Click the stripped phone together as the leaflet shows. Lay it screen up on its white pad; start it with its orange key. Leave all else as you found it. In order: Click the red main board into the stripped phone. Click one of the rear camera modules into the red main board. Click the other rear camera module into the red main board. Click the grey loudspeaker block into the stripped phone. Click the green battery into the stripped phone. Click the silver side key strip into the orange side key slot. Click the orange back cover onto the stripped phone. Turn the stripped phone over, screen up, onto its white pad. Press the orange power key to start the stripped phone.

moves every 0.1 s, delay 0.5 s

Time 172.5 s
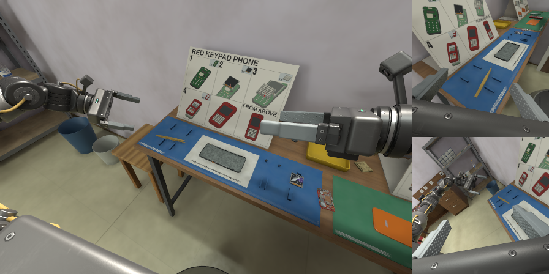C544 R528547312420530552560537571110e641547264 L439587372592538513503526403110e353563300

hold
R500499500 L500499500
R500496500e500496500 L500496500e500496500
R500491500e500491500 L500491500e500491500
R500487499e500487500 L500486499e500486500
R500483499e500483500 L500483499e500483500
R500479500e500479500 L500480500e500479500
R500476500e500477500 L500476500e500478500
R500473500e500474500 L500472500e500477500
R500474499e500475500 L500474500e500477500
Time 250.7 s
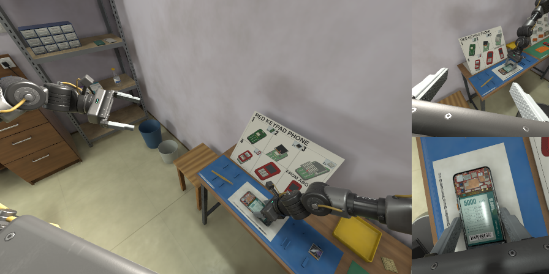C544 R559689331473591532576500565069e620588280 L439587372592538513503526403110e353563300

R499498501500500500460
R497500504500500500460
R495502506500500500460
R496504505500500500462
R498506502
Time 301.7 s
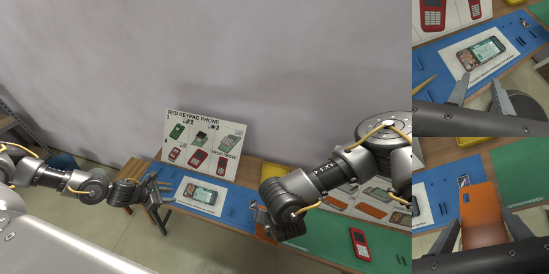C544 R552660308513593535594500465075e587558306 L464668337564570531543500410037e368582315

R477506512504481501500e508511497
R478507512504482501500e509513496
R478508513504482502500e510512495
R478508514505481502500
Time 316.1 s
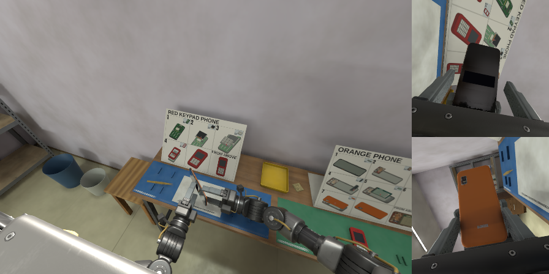C544 R495661336406500533500600500074e591626265 L487661342533500594500400500088e408642265

L500500499500500500460
L500500499500500500460
L500500500500500500460
L500500500500500500460
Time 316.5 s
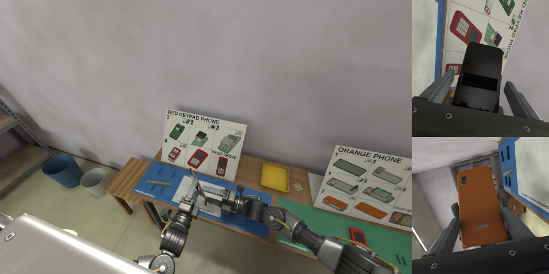C544 R495661336406500533500600500074e591626265 L489661344533500594500400500088e409642267

L500500500500500500460
L500500500500500500490
L500499500500500500490
L500499500500500500490
hold
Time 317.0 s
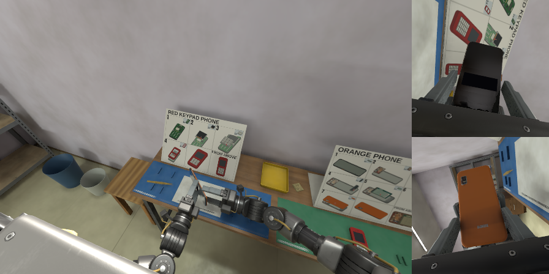C544 R495661336406500533500600500074e591626265 L489661344533500594500400500075e409642267

hold
hold
hold
R500500500500500500514 L500500500
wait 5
R502500499
R505500497
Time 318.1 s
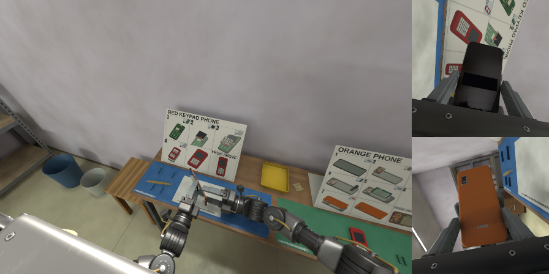C544 R495661336406500533500600500074e591626265 L489662344533501594500400501074e409642267

R511500495
R519500494 L501500500499502501500
R527500491 L501500500497505501500
R534499488 L500500500496509502500
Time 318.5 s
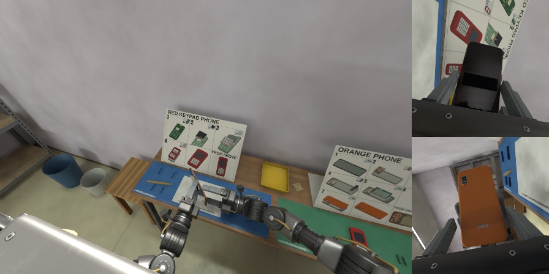C544 R495661336406500533500600500088e591626265 L489662344533501594500400501074e409642267

R540500487 L500500501494512503500
R543500486 L501501502493514504500
R543500485 L501501501492515505500
R539500486 L500501501492516506500
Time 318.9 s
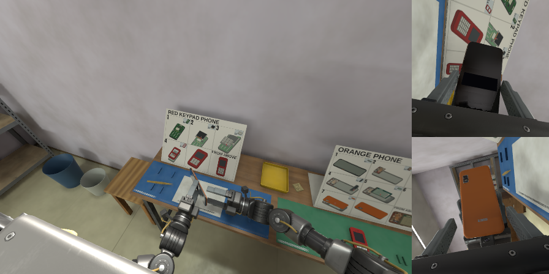C544 R501661334406500533500600500088e595626263 L489662344535502594501400502074e409642267

R530500489 L500501501492517506500
R521500493 L500501501493517507500
R511500496 L501501501494516508500
R505500499 L501501501495516509500
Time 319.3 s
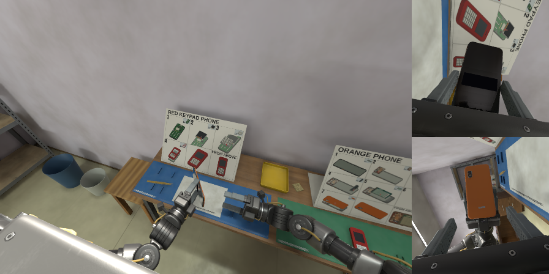C544 R518661328406500533500600500088e607624256 L490662345551513585507401511074e398637274

L501501501495517509500
L500502501495517509500
L500502501496516509500
L501502501498516509500
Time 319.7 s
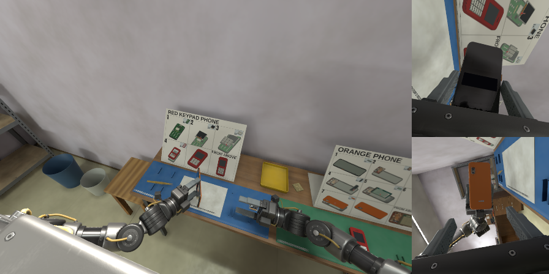C544 R530661324406500533500600500088e616621250 L490663345567527569520404518074e385626287

L501502501499516510500
L500502501499517510500
L500502502500517510500e504480526
L501502502501516510500
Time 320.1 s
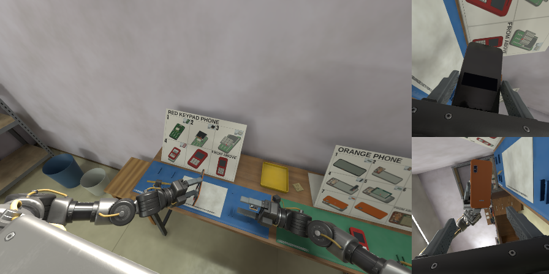C544 R530661324406500533500600500088e616620249 L490664345577541549537409518074e379614299

L501503501502516510500
L501503500502516510500
L501502501503516510500
L501503502504516509500
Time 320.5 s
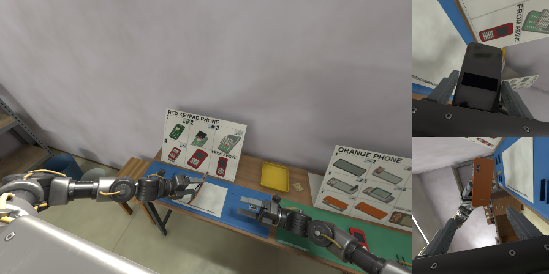C544 R530661324406500533500600500088e616620249 L490665346579553530553416508074e378606309

L501504501505516508500
L501504501506516508500
L501504501507516508500
L501503501507516507500
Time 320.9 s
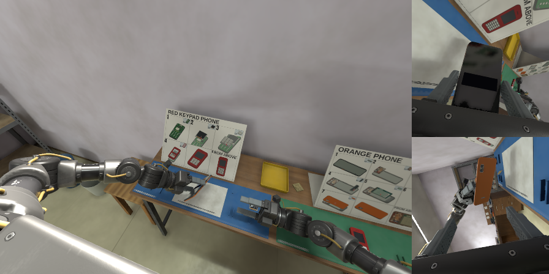C544 R530661324406500533500600500088e616620249 L490666346576564514565425492074e381599318

L500504501508515506500
L501504501508515505500
L500505501509516505500
L501505501509516504500
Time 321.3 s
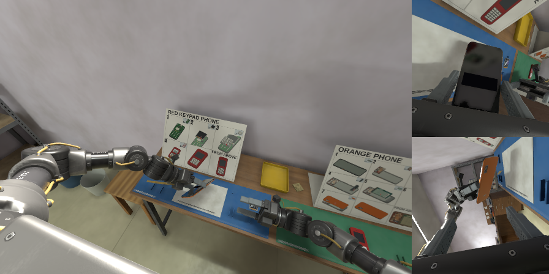C544 R530661324406500533500600500088e616620249 L491668347569572502569435469074e387596325

L501505501510516503500
L500506501510516503500
L501505501510515502500
L501505501510515501500
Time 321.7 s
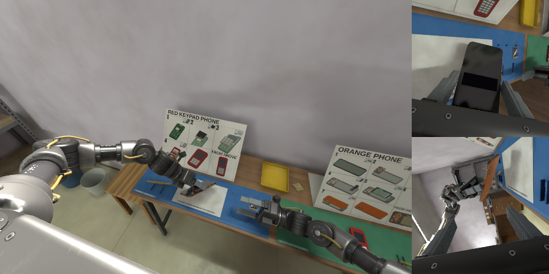C544 R530661324406500533500600500088e616620249 L491671347561579495564447444074e394594331

L500506501510515500500
L501506501509516499500
L501506500509516498500
L501506501510516497500
